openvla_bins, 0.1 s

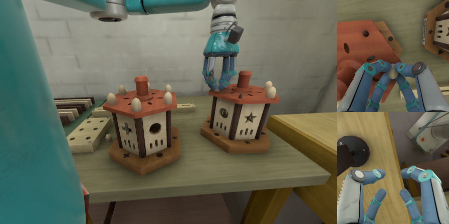R 429 59 -100, 1 91 41, -58 -33 75, 39, tips 0 -26 123, 26 0 123, 0 26 123, -26 0 123. L 135 -75 370, 1 95 32, -75 22 -63, 11, tips 0 12 122, 12 0 123, 0 -12 122, -12 0 122. Base. Head 52 24. Camera 253, -2 -91 -42

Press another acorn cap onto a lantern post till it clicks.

128 128 128 128 128 128 79 128 128 128 128 128 128 128 128 128 128 128 128 128 130 128 128 128 128 0 128 128 128 128 128 128 128 128 128 128 128 128 128 128 128 128 128
